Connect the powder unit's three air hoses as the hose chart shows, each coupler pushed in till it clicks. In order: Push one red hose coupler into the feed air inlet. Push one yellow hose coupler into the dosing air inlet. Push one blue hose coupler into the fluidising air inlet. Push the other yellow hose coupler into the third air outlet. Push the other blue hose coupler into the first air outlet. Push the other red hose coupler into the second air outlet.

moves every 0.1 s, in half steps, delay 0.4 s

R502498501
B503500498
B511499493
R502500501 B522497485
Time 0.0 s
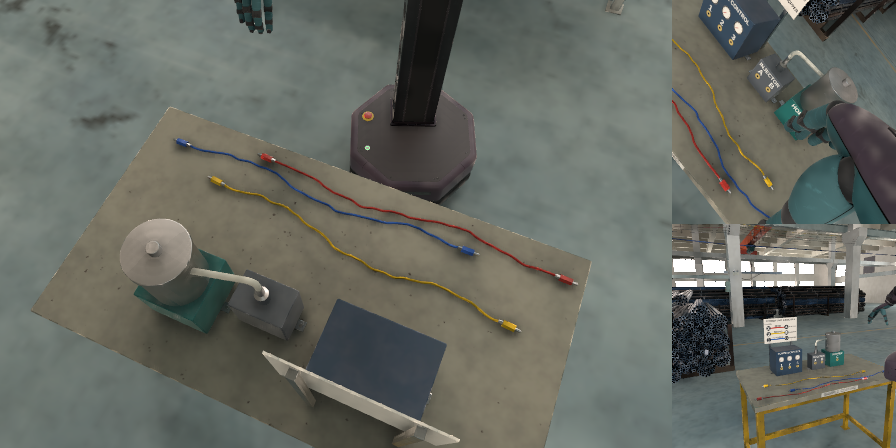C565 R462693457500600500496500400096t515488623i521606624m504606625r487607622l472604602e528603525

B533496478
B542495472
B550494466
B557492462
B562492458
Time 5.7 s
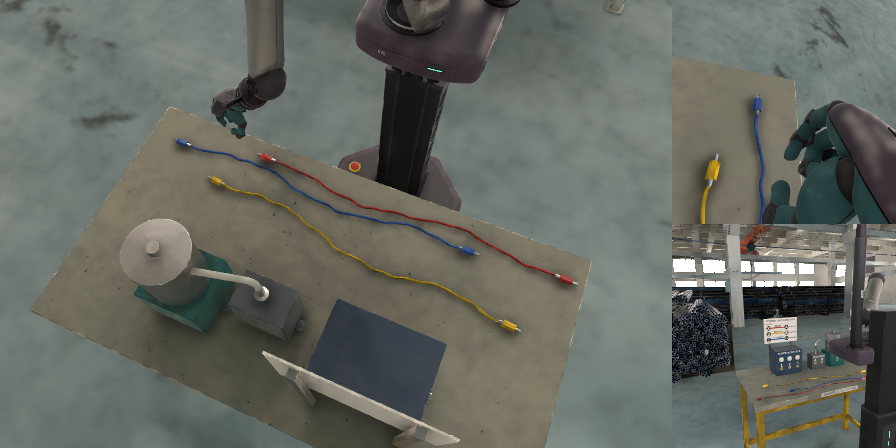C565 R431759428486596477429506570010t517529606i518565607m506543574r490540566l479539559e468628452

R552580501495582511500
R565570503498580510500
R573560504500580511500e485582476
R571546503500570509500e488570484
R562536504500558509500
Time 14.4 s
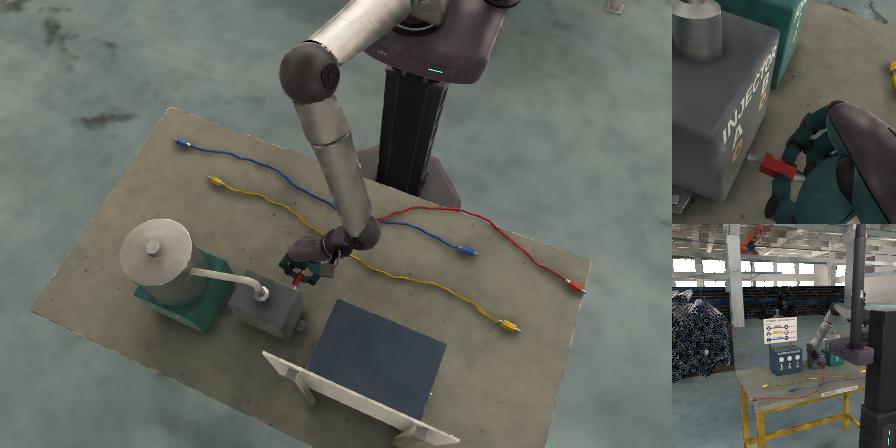C565 R472792347482591463410500543004t518533606i519559607m506546562r489544555l478542551e486671395

R493498490500496500500
R496498494
hold
Rt502515492i502487493m500499501r500500501
Rt503517490i503485491
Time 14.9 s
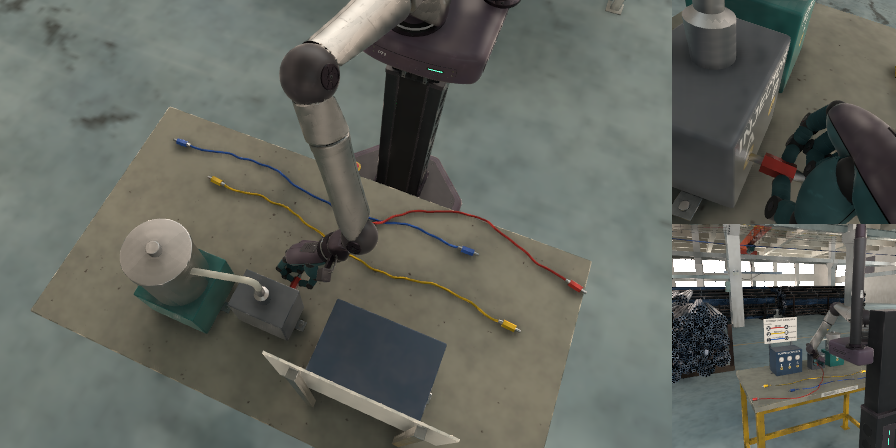C565 R470792344482591463410500543004t518533606i519559607m506546562r489544555l478542551e486671395

Rt503520488i503483490
Rt504522486i504481488
R496496498502498501500t504525483i505478485
R496496494503496499500
R494496489
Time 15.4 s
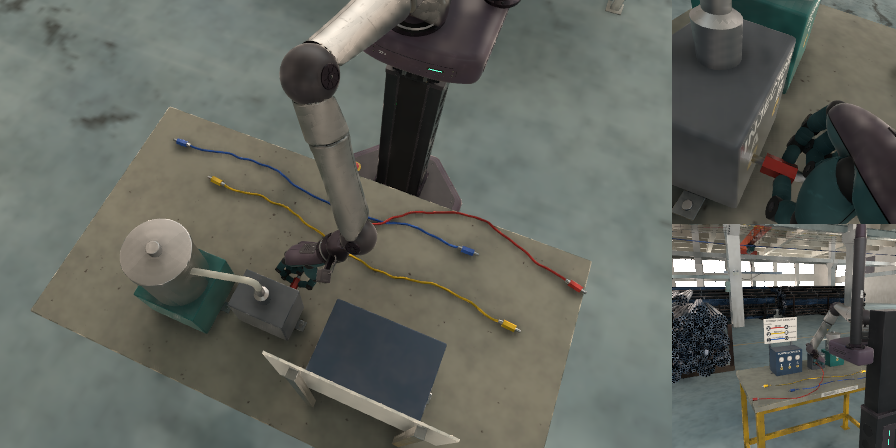C565 R470792343483591463409500541003t517534606i518559607m506545563r489544556l478542551e486671395

R493496486
R492496483500498500500
R494496484
R494494480
R493496477
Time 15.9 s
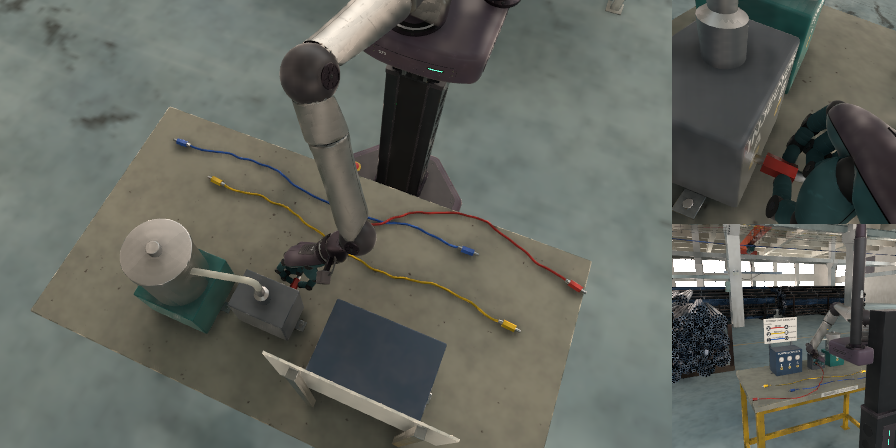C565 R470792343484592464408500540003t517534606i518559607m506545563r489544556l478542551e486671395

R494496475
R493496471
R493494471t505523485i505477484
R494494473
hold
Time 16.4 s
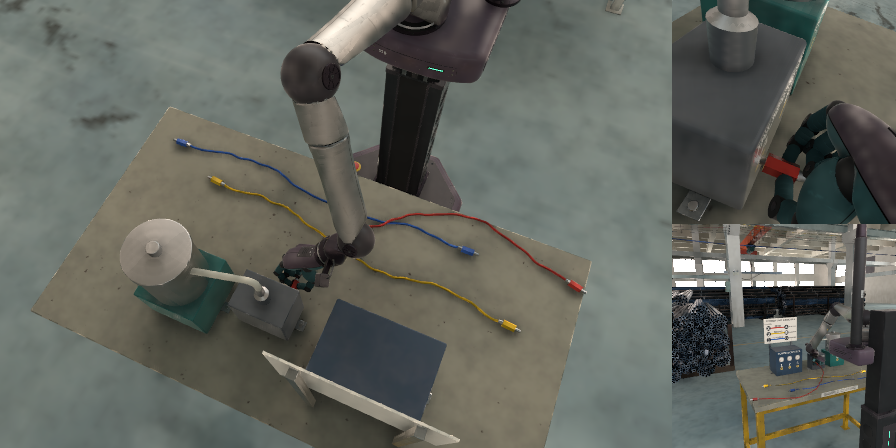C565 R469792342484592464408500540002t516535605i518559607m506545563r489544556l478542551e486672395

hold
R497494477
R499494478
R502492477
hold
R502492477
hold
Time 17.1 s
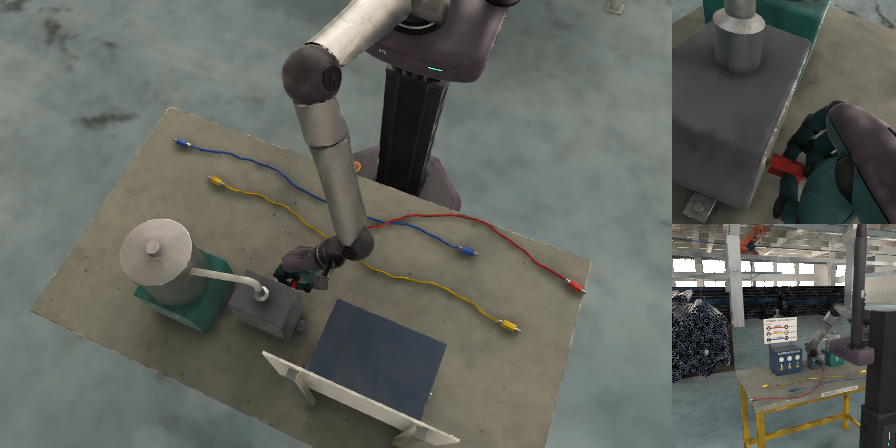C565 R469792340484592464408500540001t513536604i518560608m506545563r489544556l478542551e486673395

hold
hold
R500496491
R498496499
R498496505
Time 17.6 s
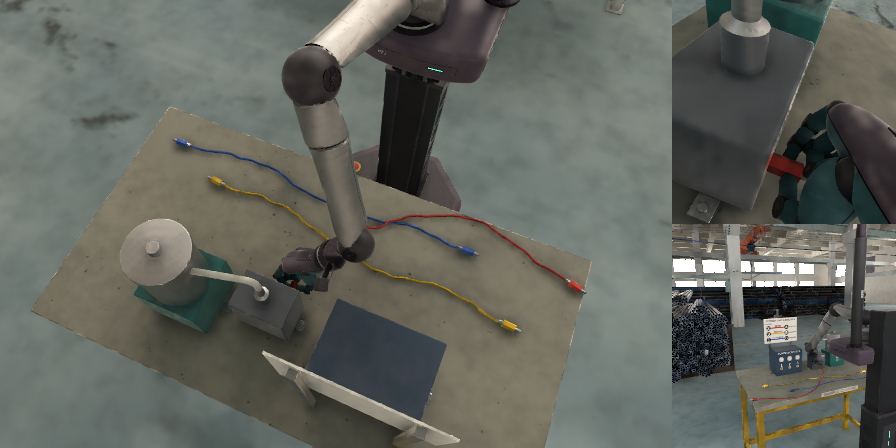C565 R469792339484592464409500540001t513537604i518560608m506545563r489544556l478542551e487673394

R498496510t505517491i504481488
R498496510t501506497i501493497
Rt499499499i500501500
Rt499497501i500503500
R498498505t499496501i500504500
Rt500491500i499508499m500499505r500498503l501498503
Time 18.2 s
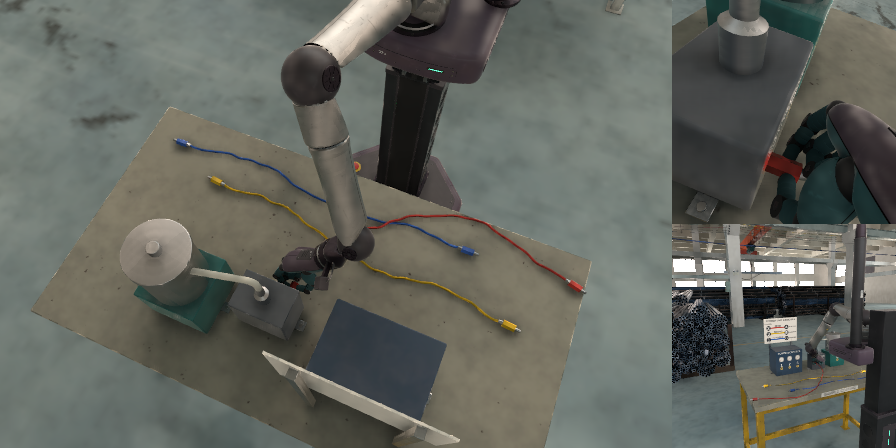C565 R469792340484592464408500540001t515536604i518560608m506545563r489544556l478542551e486672395

Rt502490500i499506499m500498507r500499503l500499503
Rt502494500m500498507r500499505l500499504
Rt502499501m500500506r500499503
Rt501502501m500501504r501497504
R500494504m500501503r501498504l501498503
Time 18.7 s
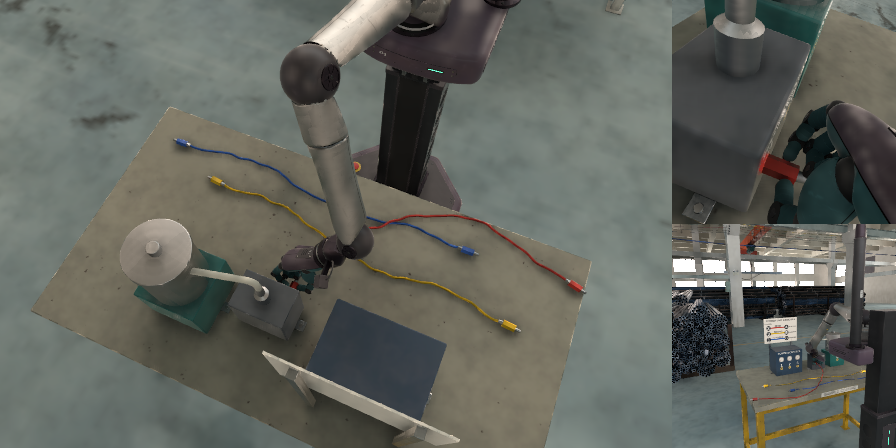C565 R469791341484592464408499539010t514530606i518566608m506544564r490543557l478541552e486671395

R502472516500502500500r500499503
R499450530500508500500l501499503
R485438559498526499500r500501501
R464438585499546497500
R446452605497564497500
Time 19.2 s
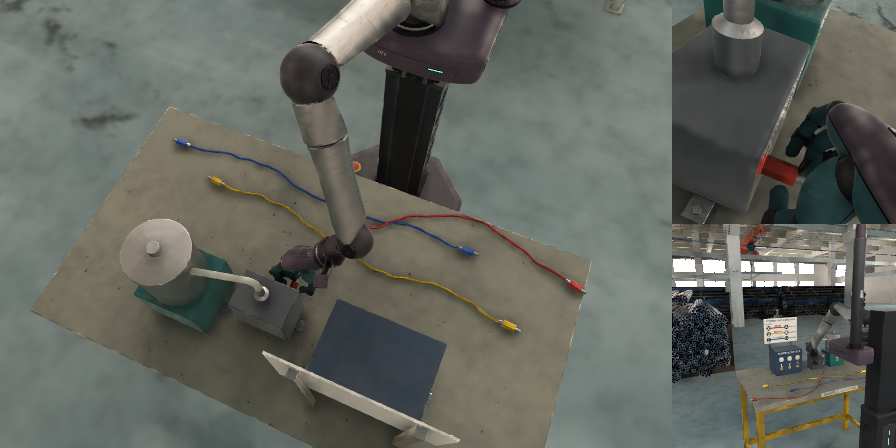C565 R468791341484592464408500539016t517525607i517569607m506543573r490540563l478540556e486671395

R433466615497574497500r500500501
R429480619495578496500
R424488620495580498500
R421498618496580498500
R418508614496582498500e442516562
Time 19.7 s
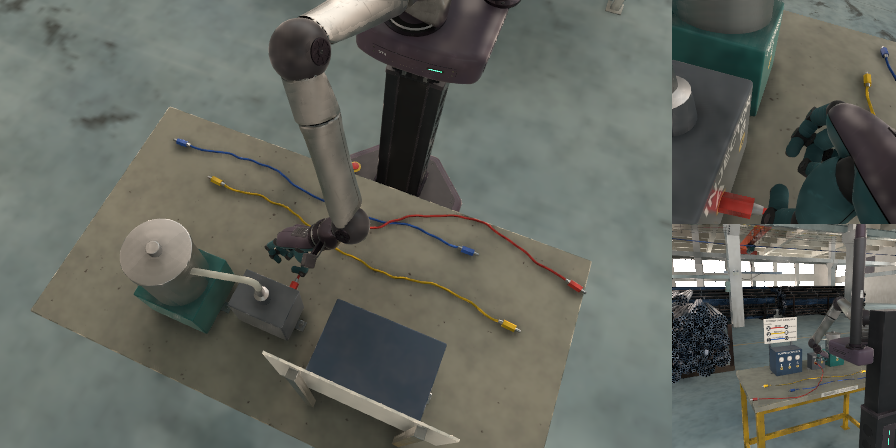C565 R464781352478592467418501557016t517526607i517569607m506543574r490540566l479539559e482661400

R417518612496582498500e441528563
R415524611496580498500
R414528608496580500500
R415532607496580500500
R418540604495580502500
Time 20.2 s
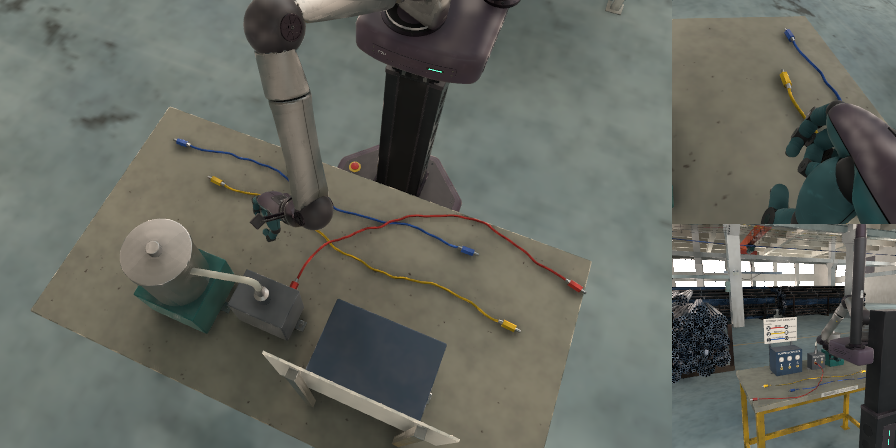C565 R449779376465591480460505591016t517526607i517569607m506543574r490540566l479539559e471660411

R423546599495576502500
R434544584495566502500
R448538567497552501500
R470524543497534501500
hold
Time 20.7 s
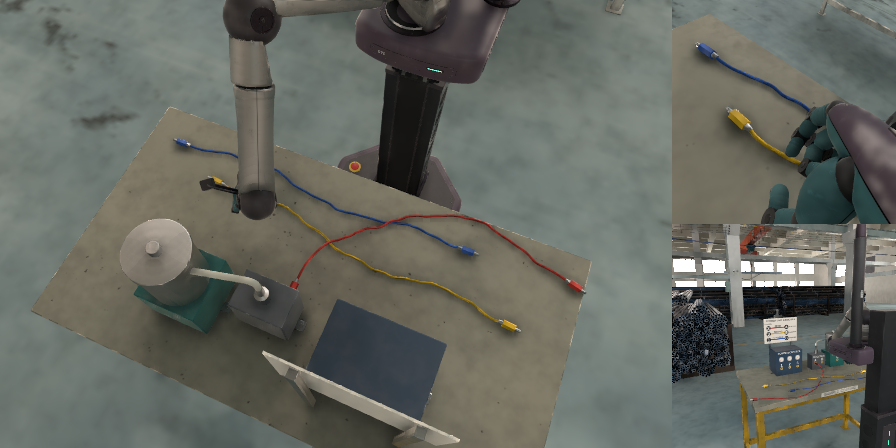C565 R433784397459591497510508599016t517526607i517569607m506543574r490540566l479539559e461668424

hold
hold
hold
hold
hold
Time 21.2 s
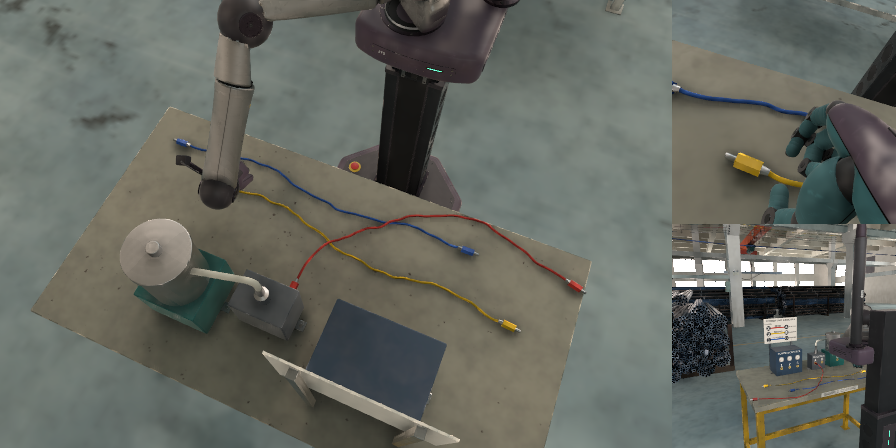C565 R422792412460591511548510587016t517526607i517569607m506543574r490540566l479539559e456677432

R503498499
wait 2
R491516511
R479536523
R471552531
R472556527501498498500
R480552520
R488546512
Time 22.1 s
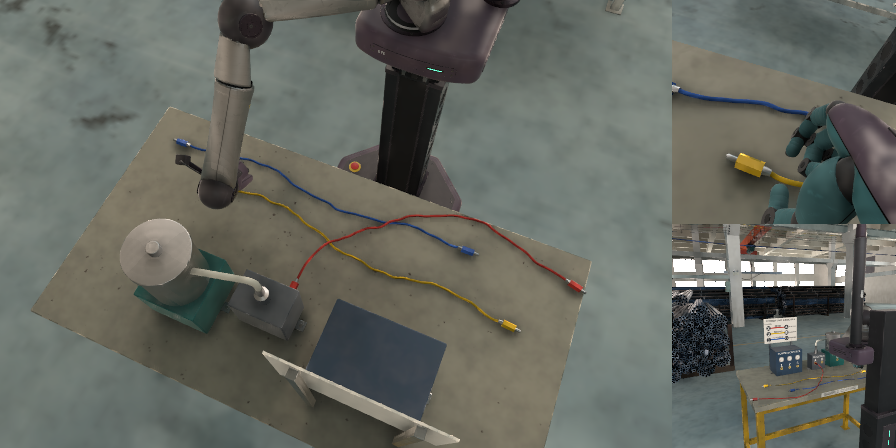C565 R421793412460591511548511587016t517526607i517569607m506543574r490540566l479539559e456678432

R495530506
R498516504
R499506502499500502500t501505500i500496502
Ri500497502
Ri500497502
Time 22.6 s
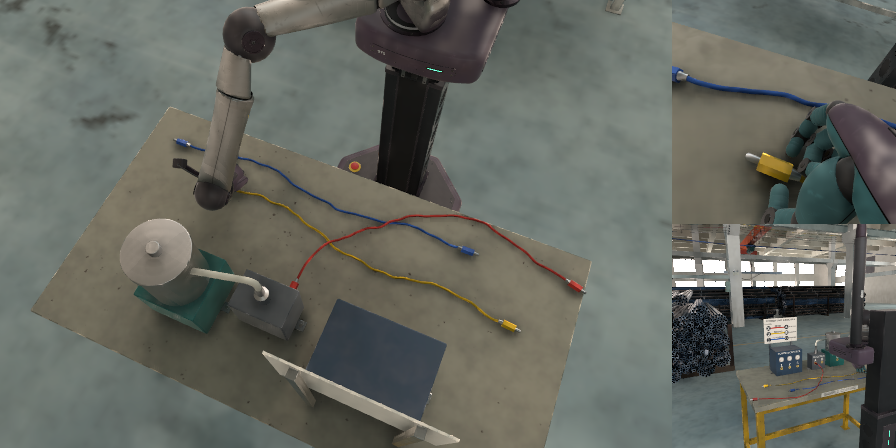C565 R416803417460591511548510587016t517526607i517569607m506543574r490540566l479539559e456688433

Ri500496502
Rt500501500
Rt500502500i500496502
Ri500501501
Rt501508496i501493497m500500499r500500498l500500499
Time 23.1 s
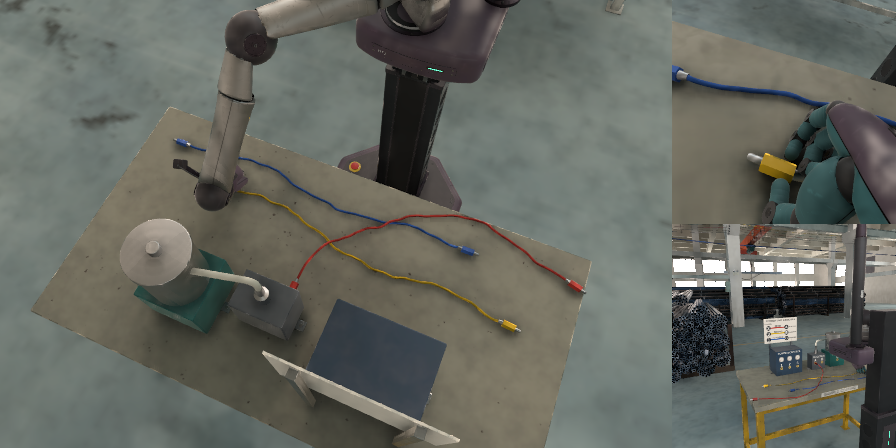C565 R416804417460591512548509587009t518530607i518564606m506543574r490540566l479539559e456690433

Rt502517490i503485491m500500497r500500497l501500497
Rt503523486i505479487m500500497
Ri504481489m500500497r500500497l501501497
Rt502522487i504480489m500500497r500500497
Rt502522486m500500497l500500498
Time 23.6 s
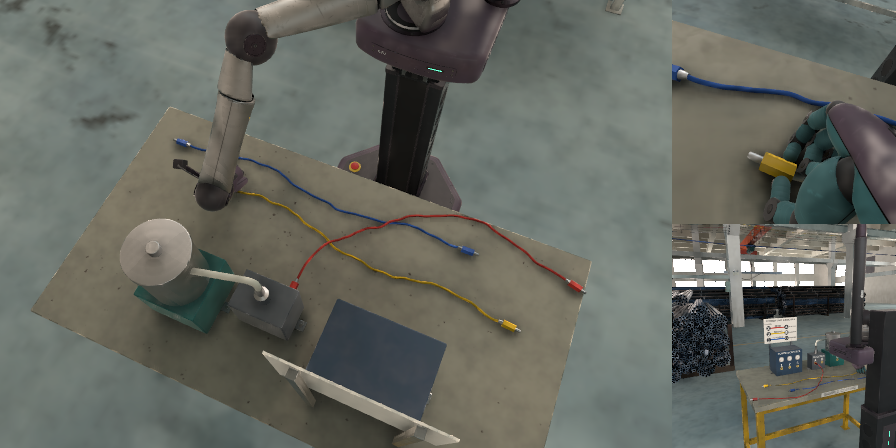C565 R416805417460591512548510587004t518533606i518560606m506544573r490540565l479539559e456690433

Ri504479488m500500497r500500497l500500498
Ri504479487m500500497l500500498
Rm500500497r500500497l500501498
hold
R502490501m500501498r499501498l500501498
